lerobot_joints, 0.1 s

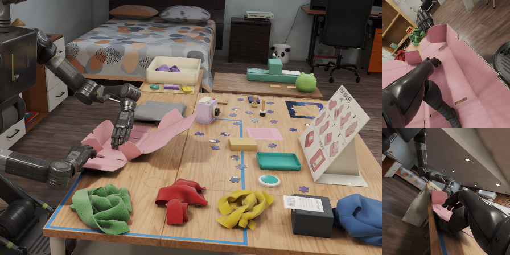R joints 33 50 -37 71 144 -80 -103, 435 -233 780, 2 74 -67, 1 67 74, 34, tips 14 21 124, 21 70 125, 4 70 125, -13 70 122, -28 72 109. L joints 42 19 -36 85 67 -83 -55, 482 60 737, 1 -2 -100, -1 100 -2, 96, tips 15 37 105, 21 -130 107, 4 -130 108, -12 -130 104, -31 -125 83. Torso joints 230. Base. Camera 1050 -1658 1523, -14 92 -37, 98 17 4
{"right_j1.pos": 32.6, "right_j2.pos": 49.8, "right_j3.pos": -37.1, "right_j4.pos": 70.9, "right_j5.pos": 143.9, "right_j6.pos": -80.4, "right_j7.pos": -103.2, "right_grip.pos": 36, "right_thumb_x.pos": 13.9, "right_thumb_y.pos": 20.6, "right_thumb_z.pos": 123.7, "right_index_x.pos": 21.1, "right_index_y.pos": 69.8, "right_index_z.pos": 125.0, "right_middle_x.pos": 3.9, "right_middle_y.pos": 70.0, "right_middle_z.pos": 124.9, "right_ring_x.pos": -12.9, "right_ring_y.pos": 69.7, "right_ring_z.pos": 121.7, "right_little_x.pos": -27.9, "right_little_y.pos": 71.6, "right_little_z.pos": 109.1, "left_j1.pos": 42.5, "left_j2.pos": 19.3, "left_j3.pos": -35.8, "left_j4.pos": 85.1, "left_j5.pos": 67.2, "left_j6.pos": -82.6, "left_j7.pos": -54.5, "left_grip.pos": 100, "left_thumb_x.pos": 14.9, "left_thumb_y.pos": 37.2, "left_thumb_z.pos": 104.7, "left_index_x.pos": 21.2, "left_index_y.pos": -129.6, "left_index_z.pos": 106.8, "left_middle_x.pos": 4.2, "left_middle_y.pos": -130.0, "left_middle_z.pos": 108.0, "left_ring_x.pos": -12.3, "left_ring_y.pos": -130.4, "left_ring_z.pos": 104.4, "left_little_x.pos": -30.8, "left_little_y.pos": -125.0, "left_little_z.pos": 83.4, "t1.pos": 230.3, "forward.pos": 0.0, "left.pos": 0.0, "turn_left.pos": 0.0}

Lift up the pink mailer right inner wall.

{"right_j1.pos": 32.7, "right_j2.pos": 50.5, "right_j3.pos": -37.1, "right_j4.pos": 71.5, "right_j5.pos": 143.5, "right_j6.pos": -80.3, "right_j7.pos": -102.7, "right_grip.pos": 33, "right_thumb_x.pos": 15.0, "right_thumb_y.pos": 19.7, "right_thumb_z.pos": 124.6, "right_index_x.pos": 21.1, "right_index_y.pos": 65.9, "right_index_z.pos": 125.0, "right_middle_x.pos": 3.9, "right_middle_y.pos": 66.2, "right_middle_z.pos": 124.9, "right_ring_x.pos": -12.8, "right_ring_y.pos": 64.8, "right_ring_z.pos": 121.7, "right_little_x.pos": -27.9, "right_little_y.pos": 66.7, "right_little_z.pos": 109.1, "left_j1.pos": 42.5, "left_j2.pos": 19.2, "left_j3.pos": -36.4, "left_j4.pos": 84.4, "left_j5.pos": 66.6, "left_j6.pos": -82.9, "left_j7.pos": -54.7, "left_grip.pos": 100, "left_thumb_x.pos": 14.9, "left_thumb_y.pos": 36.3, "left_thumb_z.pos": 105.1, "left_index_x.pos": 21.2, "left_index_y.pos": -129.7, "left_index_z.pos": 106.8, "left_middle_x.pos": 6.2, "left_middle_y.pos": -124.9, "left_middle_z.pos": 112.0, "left_ring_x.pos": -12.2, "left_ring_y.pos": -130.6, "left_ring_z.pos": 104.3, "left_little_x.pos": -31.1, "left_little_y.pos": -125.4, "left_little_z.pos": 82.8, "t1.pos": 230.0, "forward.pos": 0.0, "left.pos": 0.0, "turn_left.pos": 0.0}
